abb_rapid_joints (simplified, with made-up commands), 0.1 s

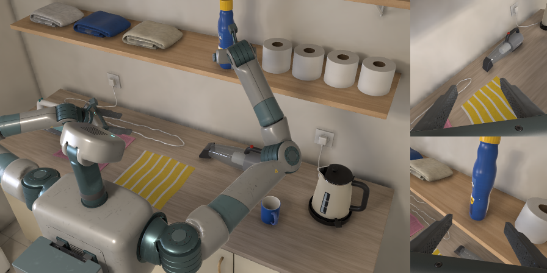R joints 90 18 -39 88 -123 87 22, 782 -43 670, 73 47 -50, 54 -84 0, 109. L joints 81 85 -76 136 -119 48 26, 576 345 383, 76 -31 -58, -50 -84 -21, 89. Torso joints 857. Camera -456 -631 1402, 68 39 -63, 47 -88 -4
T_ROB_R: MoveAbsJ [90.2,18.0,-38.7,88.5,-123.4,87.2,22.4], v10, fine, tool0;
T_ROB_R: g_MoveTo 108.6;
T_ROB_L: MoveAbsJ [81.4,84.9,-76.4,136.1,-119.5,47.9,25.9], v10, fine, tool0;
T_ROB_L: g_MoveTo 89.2;
Set_torso [856.7];

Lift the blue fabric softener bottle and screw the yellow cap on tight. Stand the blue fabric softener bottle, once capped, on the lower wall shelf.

T_ROB_R: MoveAbsJ [90.2,18.0,-38.7,88.3,-123.5,87.1,22.3], v10, fine, tool0;
T_ROB_L: MoveAbsJ [81.4,84.9,-76.4,136.1,-119.4,47.9,25.9], v10, fine, tool0;
